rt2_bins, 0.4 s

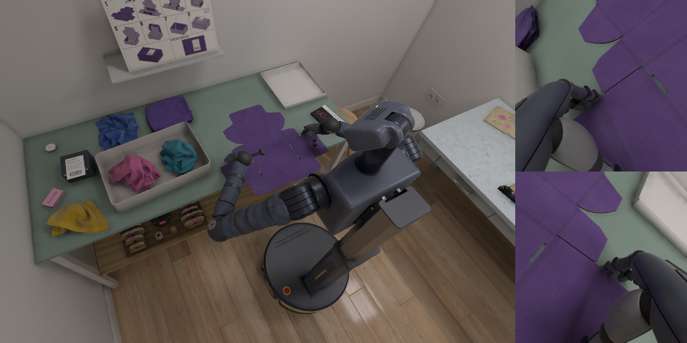R 476 -188 820, -10 0 -100, 100 -1 -10, 96, tips 15 -12 123, 21 106 124, 4 106 125, -13 107 122, -28 104 102. L 484 235 820, -9 0 -100, -100 2 9, 96, tips 15 12 123, 21 -106 124, 4 -106 125, -13 -107 122, -28 -104 102. Base. Camera -191 564 2001, 44 -29 -85, -47 -88 6

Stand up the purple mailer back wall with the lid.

0 127 128 128 128 128 127 0 128 128 128 128 128 128 128 128 128 128 128 128 128 128 128 127 128 128 128 128 128 0 128 128 128 128 128 128 128 128 128 128 128 128 128 128 128 128 128 128
